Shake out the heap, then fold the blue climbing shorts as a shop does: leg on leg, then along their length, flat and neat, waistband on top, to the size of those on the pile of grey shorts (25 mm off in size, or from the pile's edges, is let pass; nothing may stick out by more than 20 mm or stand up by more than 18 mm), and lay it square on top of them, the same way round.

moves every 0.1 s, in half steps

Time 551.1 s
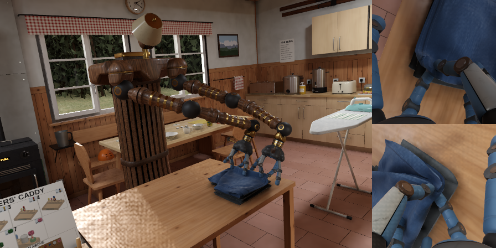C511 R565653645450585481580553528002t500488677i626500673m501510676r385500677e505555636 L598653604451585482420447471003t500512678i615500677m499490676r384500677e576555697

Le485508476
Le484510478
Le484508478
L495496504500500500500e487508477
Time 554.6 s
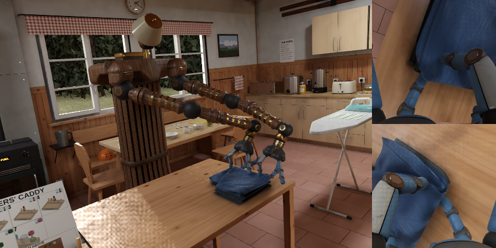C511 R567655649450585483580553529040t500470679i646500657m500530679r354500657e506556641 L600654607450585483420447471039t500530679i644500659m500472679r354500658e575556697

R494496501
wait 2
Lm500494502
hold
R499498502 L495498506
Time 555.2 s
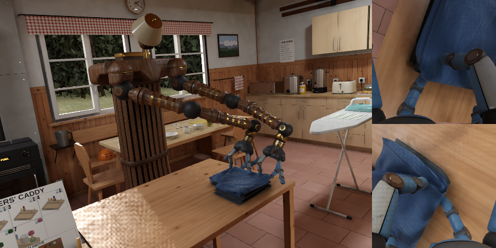C511 R566655649450585483580553529040t500470679i646500657m500530679r354500657e506556641 L600654607450585483420447471039t500530679i644500660m500471679r354500658e575556697

R502496507500500497500 L501498511500500497500m500494502
R507496510501500496500 L505498514501500496500m500493502
R507496510501500496500 L506496515501500496500m500499500
R506496509501500496500 L506494512501500496500m500503499e501494496
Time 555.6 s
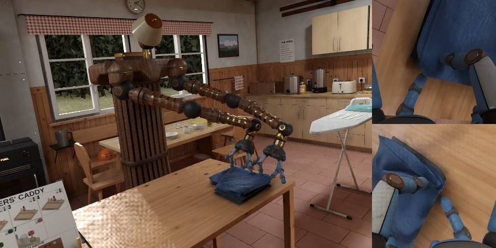C511 R569655651452586484581551529040t500470679i646500657m500530679r354500657e506556643 L602655609452586483419449471044t500530679i644500660m500466680r354500658e577555700

R504496508499500494500 L504492511501500496500
R502496507499500494500 L504492508501500496500m500503499
R501496506502500494500 L503494510501500496500m500502499
R500494503503500492500 L501492508502500494500
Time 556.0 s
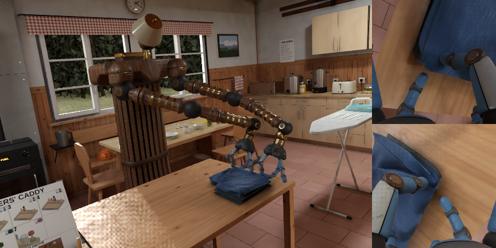C511 R570654652455588484583548529040t500470679i646500657m500530679r354500657e506555641 L604654611455588484417452471041t500530679i644500660m500469679r354500658e580553703

R500486503503500490500 L501484506503500490500
R500476503504500488500e490482460 L499474504504500488500
R496464502505500486500e490476450 L499464504505500486500
R496456502505500486500e487474447 L496456505505500486500
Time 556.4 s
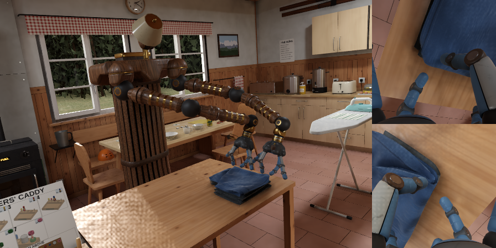C511 R571650653463592486587539531040t500470679i646500657m500530679r354500657e503551629 L605650612462592487414460469040t500530679i644500660m500470679r354500658e585545707

R497454500507500488500e488474453 L498454503504500488500
R497458500506500489500e485482461 L499456504504500488500
R497462500504500488500e484486462 L501460506505500486500
R493470500506500489500e482488464 L499466504503506490500
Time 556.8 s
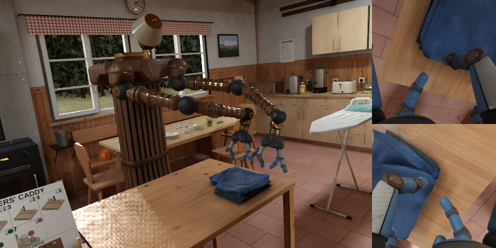C511 R572641653472595489590530532040t500470679i646500657m500530679r354500657e499546618 L606641613472595490410470468040t500530679i644500660m500470679r354500658e589535711

R485474496504500491500 L501474506499514492500
R473478492503502492500 L504478508498520493500
R459480488504500495500 L504480511498524493500
R447480484504500495500 L503480512498524493500
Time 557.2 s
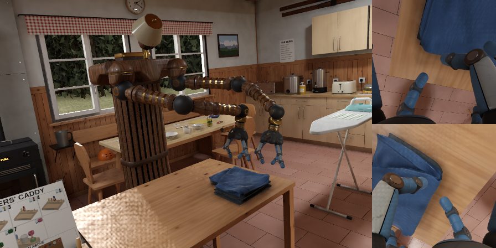C511 R567636652478597491592523533040t500470679i646500657m500530679r354500657e493543607 L607636614476597492405475481040t500530679i644500660m500470679r354500658e590530713

R436480479502500494500e453492436 L502480514498522493500
R428482475502500494500e445492433 L502480514498522493500e500492500
R422482473504500495500e438494433 L503482515496522495500e500492500
R417484470504500495500e431496435 L504484518496522495500e505492504
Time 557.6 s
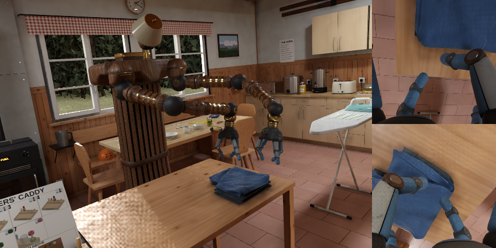C511 R552632647484598493593517533040t500470679i646500657m500530679r354500657e480541592 L609633618480598494402480499040t500530679i644500660m500470679r354500658e592526716

R414488467504500495500e427498437 L504486518498522493500
R416490466504500495500e425496440 L503488515498522493500
R418490465504500495500 L505490516498522493500
R424492464504500495500 L505490516498522493500
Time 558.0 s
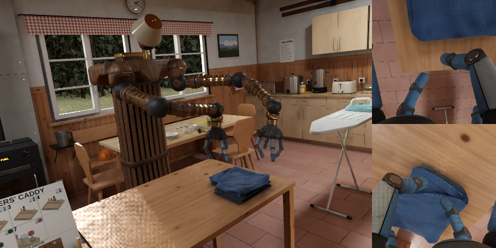C511 R534630639489599495593512534040t500470679i646500657m500530679r354500657e463540578 L610630621484599495402485516040t500530679i644500660m500470679r354500658e593524720

R431494465501502496500 L505492516498524493500
R436498466502502497500 L503496515498524496500
R443500466501500498500e433498469 L505498516498524496500
R447500464501500498500e441492475 L503498515498524496500
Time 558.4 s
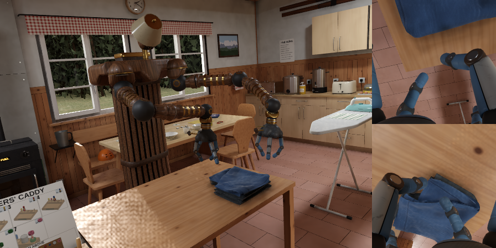C511 R520630632493600497594508533040t500470679i646500657m500530679r354500657e446540569 L612630625487599496407489534040t500530679i644500660m500470679r354500658e594523723

R448500465501500498500e440494477 L503498515498524499500
R448502465e439498478 L505498516498524499500
R450502464501500498500e441494482 L505498516497524498500
R451504462 L505498516498524496500
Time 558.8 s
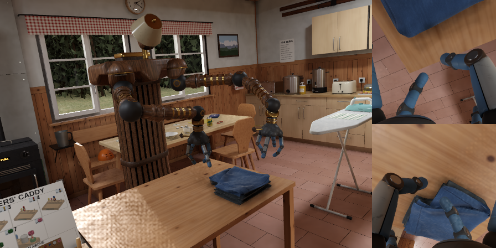C511 R509630624495600498594506534040t500470679i646500657m500530679r354500657e432538564 L614630628488599496415492552040t500530679i644500660m500470679r354500658e595523726

R451504462501500498500 L503498515500526497500
R454506462500500497500 L505496514498526499500e498500499
R454508462500500497500 L506498515497524498500e500500503
R454508462501500498500 L505498516498524496500
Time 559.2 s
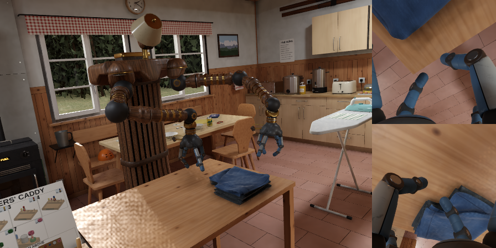C511 R499632615497600498594504534040t500470679i646500657m500530679r354500657e416537561 L615629631489599497426494568040t500530679i644500660m500470679r354500658e596522728

R455508460501500498500 L504500518500524497500
R457510457500500497500 L505498516498524499500
R459514458500500497500 L505498516497524498500
R459514458501500498500e444494500 L505498516497524498500
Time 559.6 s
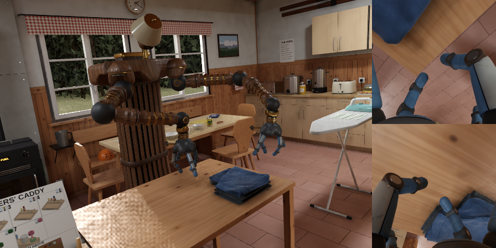C511 R490634606499600499594501534040t500470679i646500657m500530679r354500657e401537560 L617630634490600497441497580040t500530679i644500660m500470679r354500658e597522731

R461514455501500498500e446492501 L505498516497526498500
R471512465e456500502 L503498512500520497500
R487506485e484502501
Re501500498
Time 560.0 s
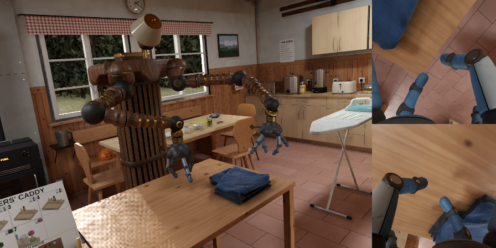C511 R484637598500600500594500534040t500470679i646500657m500530679r354500657e392536561 L617630637492600498452498588040t500530679i644500660m500470679r354500658e597522733

L500498503
hold
hold
hold
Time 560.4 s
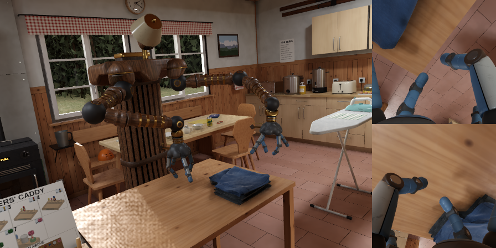C511 R484637598499600500594501534040t500470679i646500657m500530679r354500657e392536561 L618630637492600498452498588040t500530679i644500660m500470679r354500658e597522734

R500498503 L499498504
R502498504 L499498504
hold
hold
hold
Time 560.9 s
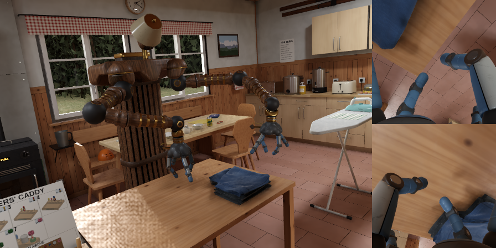C511 R485637599499600500594501534040t500470679i646500657m500530679r354500657e393536561 L618630637492600498452498588040t500530679i644500660m500470679r354500658e597522734

L483504472500496497500t500494500i502500498m500505500e492508461
L468512443501490496500t500489500m500511500e483512437
L461516432502488494500t500488500m500512500e478514423
L463516439502488494500t500492496i502500498m500512495r502500502e477516427
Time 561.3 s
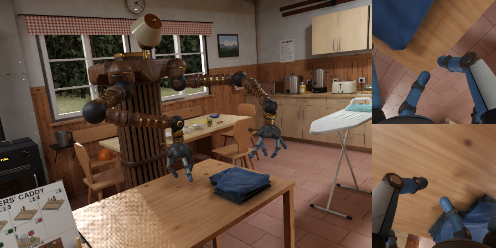C511 R485637599499600500594501534040t500470679i646500657m500530679r354500657e393536561 L613632627494600498447498585023t500521679i643500660m500478679r354500658e595523724

L467516447502488494500t500498499i503500497m500502499r499500500e477518435
L471516453501488496500t500496498m500506497r500500501e476518439
L473516459499488494500t500487494i500500499m500518491r505500504e477514447
L478516466499488494500t500476485i497500502m500533477r507500506
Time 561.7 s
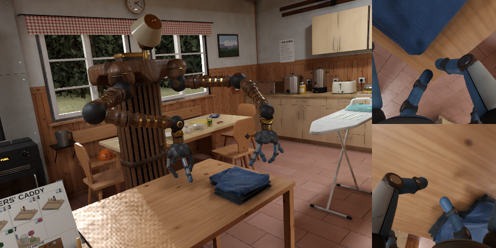C511 R485637598499600500594501534040t500470679i646500657m500530679r354500657e393536561 L607636616498600499439499579007t500514676i642500662m500487675r356500659e590525712

L478520473t500504502i504500496m500495503r498500498
L480522477501498498500t500505503i502500498m500494504r505500504
L484520478t500509505i510500492m500488507r495500496
L485522481t500502501i507500494m500498501r498500498
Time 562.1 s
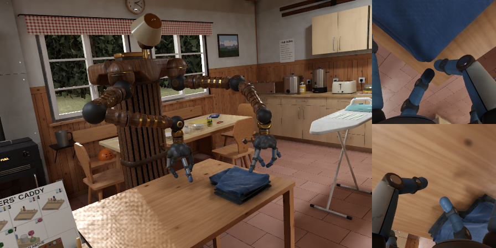C511 R485637599499600500594501534040t500470679i646500657m500530679r354500657e393536561 L603641610500600500436499577007t500514677i638500665m500487676r359500662e586529705

L487522485t500504502m500495503r495500496
L487520487t500501502i505500496
L490520493i505500496r496500496
L495518496498500499500m500499501r498500498
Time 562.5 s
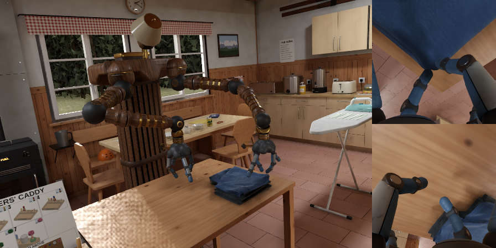C511 R484637598500600500594501534040t500470679i646500657m500530679r354500657e393536561 L600646606500600500436499577014t500517679i644500659m500483679r355500659e584534701

L497518500r498500498e491516486
L499518502t500500499r497500497e490514487
L499514502
L499512502
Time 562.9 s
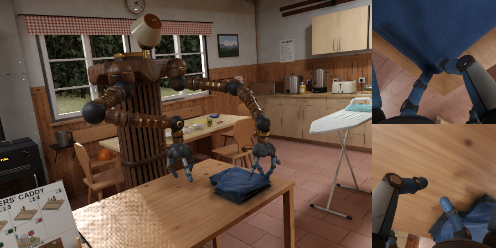C511 R484637598499600500594501534040t500470679i646500657m500530679r354500657e392536561 L600650606500600500436500577014t500517679i644500659m500483679r356500660e583535700

L499514504
L499512504
L500506503
hold
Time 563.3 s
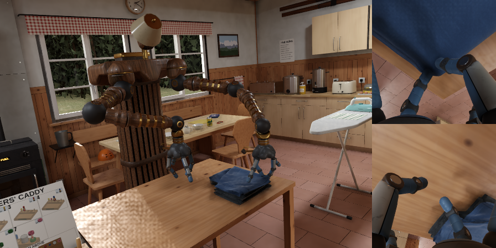C511 R484637598500600500594501534040t500470679i646500657m500530679r354500657e393536561 L600653606500600500436500577014t500517678i644500659m500483679r356500660e582538699

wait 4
L500500503
hold
hold
L499498504
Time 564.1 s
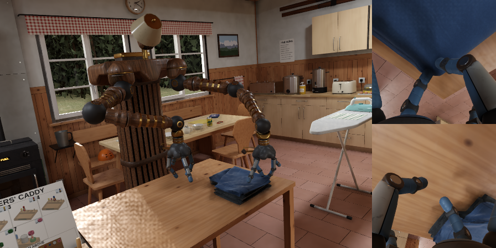C511 R484637598500600500594501534040t500470679i646500657m500530679r354500657e393536561 L600653606500600500436500577014t500517678i644500659m500483679r356500660e582538699

Lm500499500
hold
L500502503
L500506503
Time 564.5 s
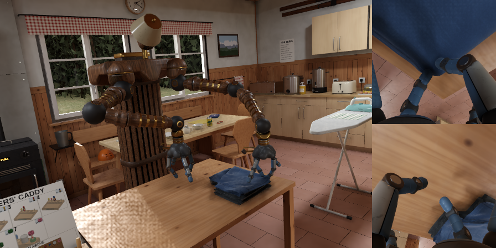C511 R484637598500600500594501534040t500470679i646500657m500530679r354500657e393536561 L600653606500600500436500577014t500517678i644500659m500483679r356500660e582538700

L499508502
L498508503
L499510504
L500510503t500501501
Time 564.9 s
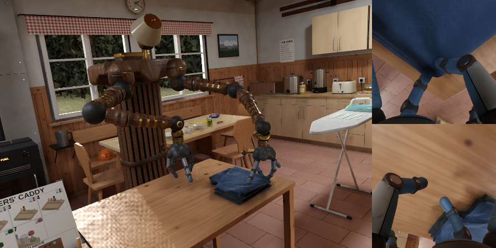C511 R484637598500600500594501534040t500470679i646500657m500530679r354500657e393536561 L600655606500600500436500577014t500516678i644500659m500483678r356500660e582539699

L499510502
L498514503
L499518504
L500500503
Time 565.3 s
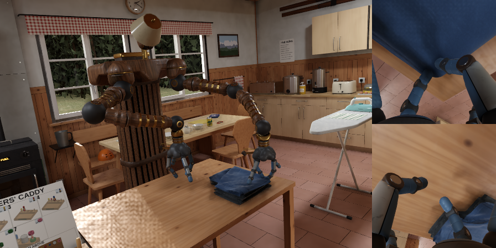C511 R484637599500600500594500534040t500470679i646500657m500530679r354500657e393536561 L600656606500600500436500577013t500516678i644500659m500483678r356500660e581540699

Lt500502502
L500504503t500502502m500498502
Lt500502501
hold
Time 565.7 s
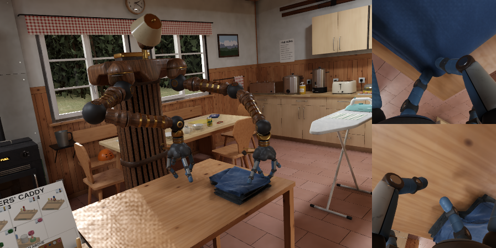C511 R484637598499600500594501534040t500470679i646500657m500530679r354500657e393536561 L600655606500600500436500577014t500517679i644500659m500483679r356500660e582540699

hold
hold
Lt500502501
hold
Lm500498500
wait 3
Lm500499501
hold
hold
L499500504
L499496504t500503501
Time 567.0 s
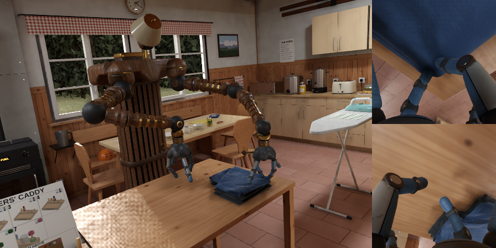C511 R484637598500600500594501534040t500470679i646500657m500530679r354500657e393536561 L600655606500600500436500577015t500517679i644500659m500483679r356500660e582540699

L499492504
L499490504
L498488503
L496486505t500500501m499500500
